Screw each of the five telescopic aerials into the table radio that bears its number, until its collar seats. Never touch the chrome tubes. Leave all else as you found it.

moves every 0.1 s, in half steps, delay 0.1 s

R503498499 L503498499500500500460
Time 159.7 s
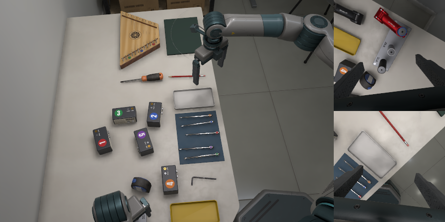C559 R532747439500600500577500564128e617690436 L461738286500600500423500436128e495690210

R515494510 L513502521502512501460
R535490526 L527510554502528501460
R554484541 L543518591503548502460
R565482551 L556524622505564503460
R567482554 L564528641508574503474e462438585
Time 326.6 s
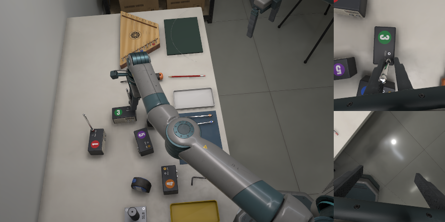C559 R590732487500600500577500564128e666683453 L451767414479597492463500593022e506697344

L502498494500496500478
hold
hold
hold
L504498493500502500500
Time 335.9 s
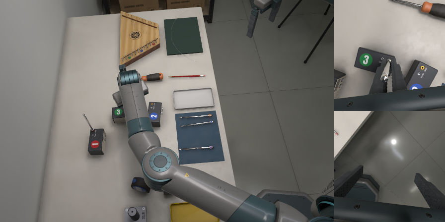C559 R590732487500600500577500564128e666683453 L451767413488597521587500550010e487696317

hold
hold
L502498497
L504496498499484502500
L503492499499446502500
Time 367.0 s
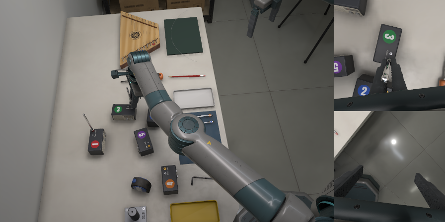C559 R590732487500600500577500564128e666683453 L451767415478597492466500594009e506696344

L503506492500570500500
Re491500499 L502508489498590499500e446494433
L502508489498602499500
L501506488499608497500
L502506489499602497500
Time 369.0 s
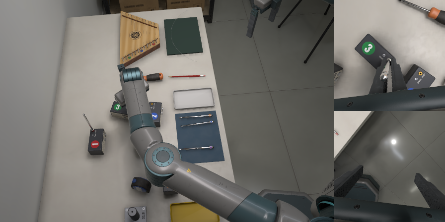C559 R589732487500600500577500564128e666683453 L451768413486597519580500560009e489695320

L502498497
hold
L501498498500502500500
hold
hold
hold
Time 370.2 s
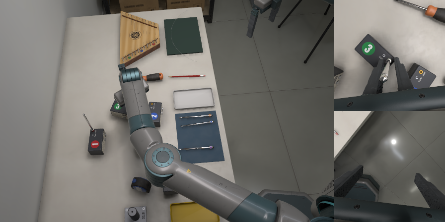C559 R590732487500600500577500564128e666683453 L451768414487597519582500558024e489695320

hold
hold
L502498497
L505498496
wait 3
L521472480500498500500
L542450463498494499500
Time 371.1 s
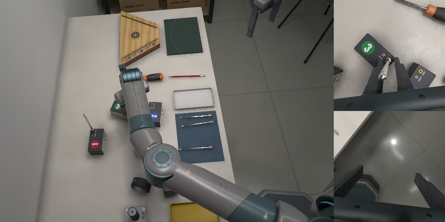C559 R589732487500600500577500564128e666683453 L452767413487597519582500558024e488695319

L579446454495480497500e482458459
L614460456489462491500
L641484465486448486500
L656500472483440482500
L660508477484436480500e515496532
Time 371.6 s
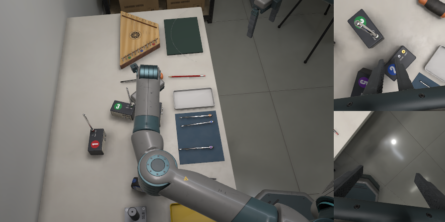C559 R590732486500600500577500564128e666683453 L471760406488599511568500574024e486689313

L661510478486434478500e517496533
L663510476488434478500
L663510476489434476500
L663512476491434474500
L661514478493436474500
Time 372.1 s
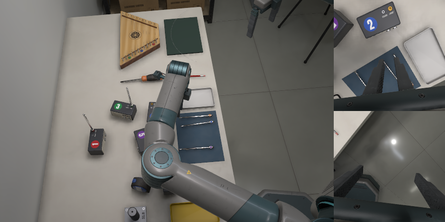C559 R590732487500600500577500564128e666683453 L506763401502600500523499597024e488688318

L652520481497440472500e504524512
L634528483498448470500
L603544487499462468500
L570558492501478467500
L538548497501490474500
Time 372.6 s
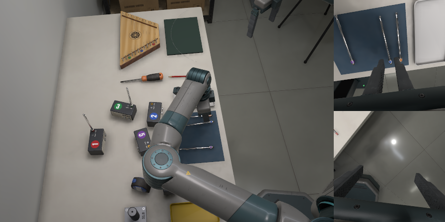C559 R590732487500600500577500564128e666683453 L531770399521598502491499600024e487695317

L518528498
hold
hold
hold
hold
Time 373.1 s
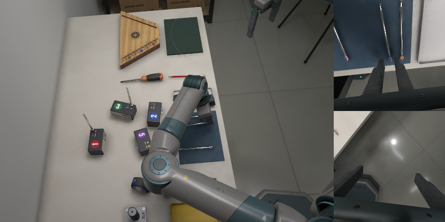C559 R590732487500600500577500564128e666683453 L533773399528596503489500599024e487699316

L503510499
L504522501500498500500
L506532502
L506532502
L504528501502498501500
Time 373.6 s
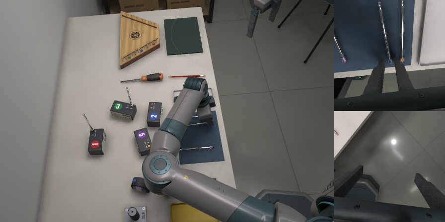C559 R590732487500600500577500564128e666683453 L534778399528596503488500599024e488702317

L503520499
L501512498
L501504498
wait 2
L501498498500500500476
hold
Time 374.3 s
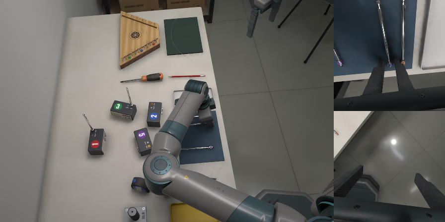C559 R590732487500600500577500564128e666683453 L534781399527596504488500599024e488704317

hold
hold
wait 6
L498460499498500506500e503468509
L494422501499500516500e507436519
L476394508496500538500e521398541
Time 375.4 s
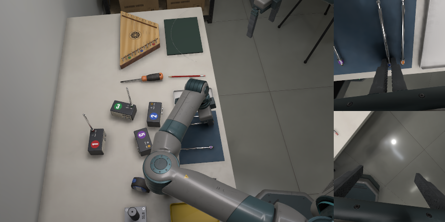C559 R589732487500600500577500564128e666683453 L534778400526597503487500599010e488703318

L455396513493500558500
L432420522490498573500
L417448527487496580500
L409470528487496585500
L406478529488496586500
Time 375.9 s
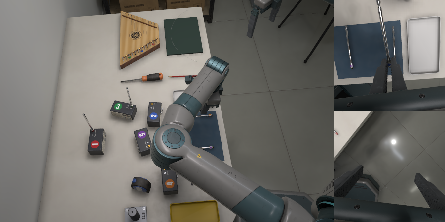C559 R590732487500600500577500564128e666683453 L521762404478598496486501599010e498680332

L406480529489498589500e588466595
L405478530489498589500e593484595
L405480530487498588500e597504596
L406480529488498586500e594522589
L405492523488498583500
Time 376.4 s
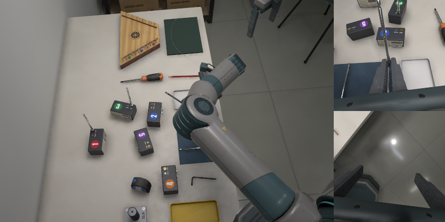C559 R590732487500600500577500564128e666683453 L504758410431572488484501599010e511676347

L406502514488498576500
L408518504490500565500
L418530496492502555500
L442526493496502535500
hold
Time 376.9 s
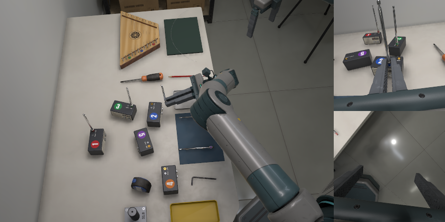C559 R590732487500600500577500564128e666683453 L484761412406529483482500598010e525689360

hold
hold
hold
hold
hold
hold
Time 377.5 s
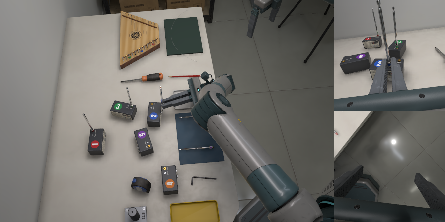C559 R590732487500600500577500564128e666683453 L483762412405526484483500599010e525691360

L499502494
hold
hold
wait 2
L484498506
L468500515
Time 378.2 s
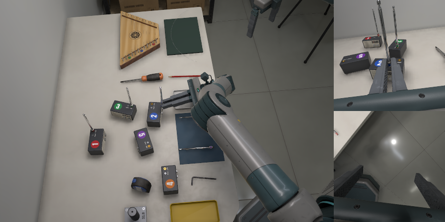C559 R590732487500600500577500564128e666683453 L483763412405526484483500599010e525691360

L457500522
L456500523
L459498521e497530501
Re490502501 L468498515e495532497
L477504506
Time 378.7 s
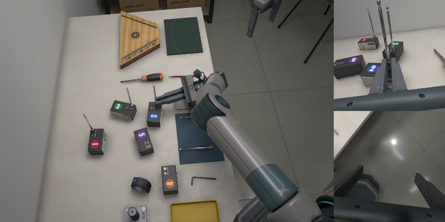C559 R590732487500600500577500564128e666683453 L475763416405526483482500598010e525695360

L483506501
L487508498
L492508497
L495506497
L496504495
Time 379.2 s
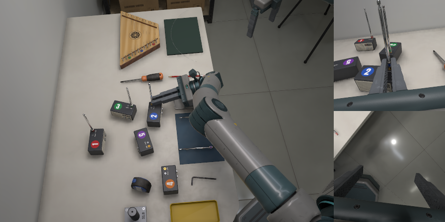C559 R590732487500600500577500564128e666683453 L472765417405526484483500599010e524698359

L496504495
L498504496500502500500
L498502496499514502500e480504487
L499500497499528502500e452488468
L497498498500540500500
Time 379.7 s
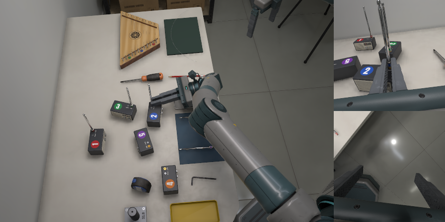C559 R590732487500600500577500564128e666683453 L471766417405526485485500599010e523698358

L499498497500542500500e440478453
L499498497500530500500
hold
hold
hold
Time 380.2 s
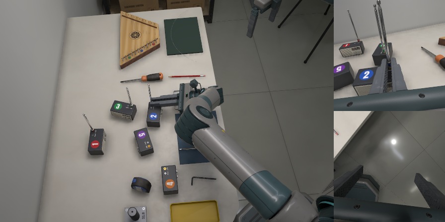C559 R589732487500600500577500564128e666683453 L471766417404526508508500600010e513694350

hold
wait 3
L502496497
hold
hold
hold
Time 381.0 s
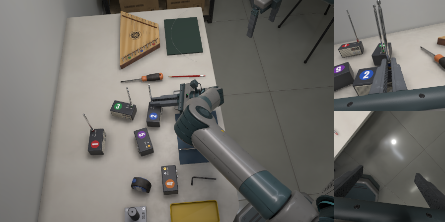C559 R590732487500600500577500564128e666683453 L471766417404526509509500600010e512694350

hold
L499494497
L499492497
L501490498
hold
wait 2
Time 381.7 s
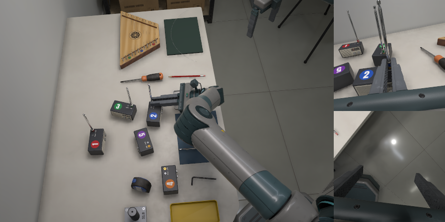C559 R590732487500600500577500564128e666683453 L471765417404526509509500600010e512693350

hold
L501500496
L501502496
hold
L499500497499500497514
L502496497498500482500
L505494496497498464500
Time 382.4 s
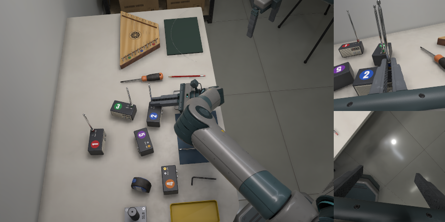C559 R590732487500600500577500564128e666683453 L471765417404527509509500600024e512693349

L508494496497494447500
L507494497497490436500
L507496497497484428500
L506498499498478427500
L507502500503470427500
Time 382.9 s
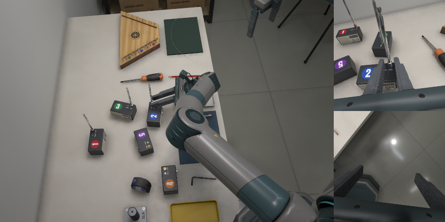C559 R590732487500600500577500564128e666683453 L472765417421561501502500600024e504685341

L507502500507462428500
L506504499513450430500
L504504501517442432500
L503504499519440443500
L503504499517444456500
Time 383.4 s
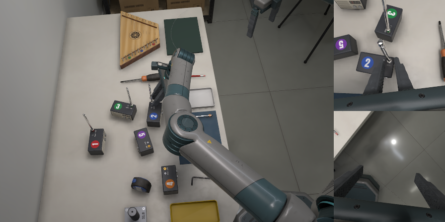C559 R590732487500600500577500564128e666683453 L473766418458590489474500597024e503689341

L503502499513462473500
L502500497506480487476
hold
hold
hold
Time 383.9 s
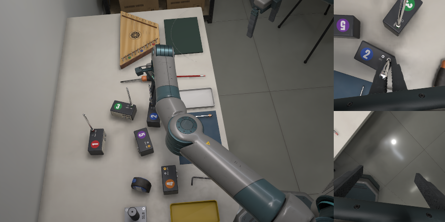C559 R590732487500600500577500564128e666683453 L473766418480597488450500587010e504692342

L501498496500506500500
L501502496500540500500e486496481
L502506494500578500500
L500506493500606500500
L500506493501620498500e449496432
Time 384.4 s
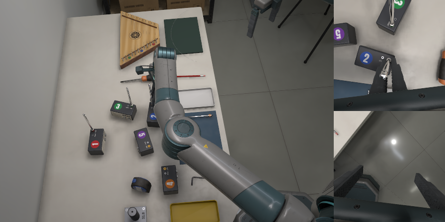C559 R590732487500600500577500564128e666683453 L474766418477597494474500597010e501691339

L498506492501624498500
L498506492501626498500
L497506493500628500500
L497506493500628500500
Re494502498 L498506496498626499500e477520458
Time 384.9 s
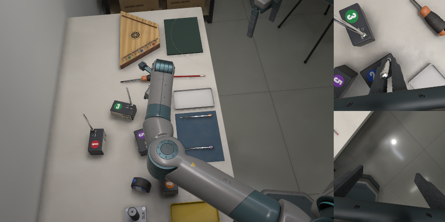C559 R590732487500600500577500564128e665683453 L473766416481597514557500582010e491690323

L498506496500620500500
L498506496500588500500
L499506497500550500500
hold
hold
